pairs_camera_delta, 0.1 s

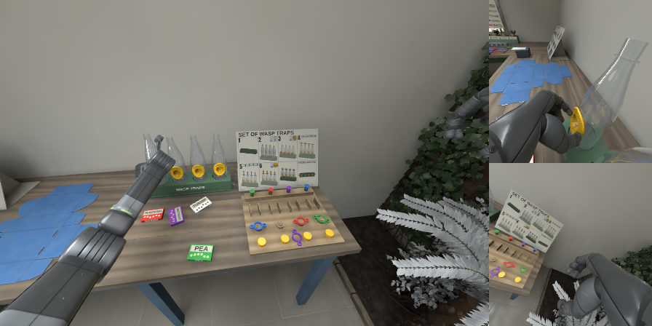R 440 -44 334, 0 81 59, 9 -59 80, 52, tips 15 13 124, 24 80 125, 7 80 125, -10 40 66, -21 39 59. L -414 41 782, -10 25 96, 99 -9 12, 23, tips 15 -21 124, 15 -73 125, 6 -44 75, -10 -40 66, -21 -39 60. Base. Head 0 36. Camera 645, 0 -81 -59

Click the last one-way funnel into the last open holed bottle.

R: position x=+0 y=+0 z=+0 rotation rx=+0.0 ry=+0.0 rz=-0.1 grip=-1 thumb thumb_x=+0 thumb_y=+0 thumb_z=+0 index index_x=+0 index_y=+0 index_z=+0 middle middle_x=+0 middle_y=+0 middle_z=+0 ring ring_x=+0 ring_y=+0 ring_z=+0 little little_x=+0 little_y=+0 little_z=-1 | L: position x=+0 y=-1 z=+1 grip=-1 thumb thumb_x=+0 thumb_y=+0 thumb_z=+0 index index_x=-1 index_y=+0 index_z=+0 middle middle_x=+0 middle_y=+0 middle_z=+0 ring ring_x=+0 ring_y=+0 ring_z=+0 little little_x=+0 little_y=+0 little_z=+0 | base forward=+0 left=+0 turn_left=+0.0 | head pan=+0.1 tilt=+0.1
